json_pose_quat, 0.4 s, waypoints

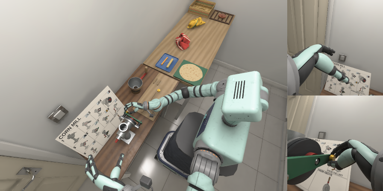R 526 151 174, 45 76 -46, 72 -1 69, 19, tips 12 22 105, 20 53 105, 4 54 105. L 369 419 515, 61 -61 -50, -77 -60 -22, 81, tips 13 10 103, 18 -89 104, 3 -89 105. Base. Camera 244 391 982, 27 -43 -86, -85 -53 0
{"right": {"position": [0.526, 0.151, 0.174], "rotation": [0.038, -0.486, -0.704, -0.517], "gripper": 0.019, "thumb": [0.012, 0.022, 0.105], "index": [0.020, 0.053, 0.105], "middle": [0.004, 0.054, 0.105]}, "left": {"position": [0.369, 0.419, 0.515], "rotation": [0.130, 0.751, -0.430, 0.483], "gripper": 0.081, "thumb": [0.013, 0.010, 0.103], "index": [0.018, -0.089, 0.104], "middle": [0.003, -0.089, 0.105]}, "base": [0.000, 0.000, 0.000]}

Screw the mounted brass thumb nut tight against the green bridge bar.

{"right": {"position": [0.528, 0.150, 0.173], "rotation": [0.181, -0.582, -0.682, -0.405], "gripper": 0.003, "thumb": [0.021, 0.069, 0.074], "index": [0.017, 0.022, 0.088], "middle": [0.004, 0.037, 0.096]}, "left": {"position": [0.370, 0.419, 0.515], "rotation": [0.130, 0.751, -0.431, 0.482]}}
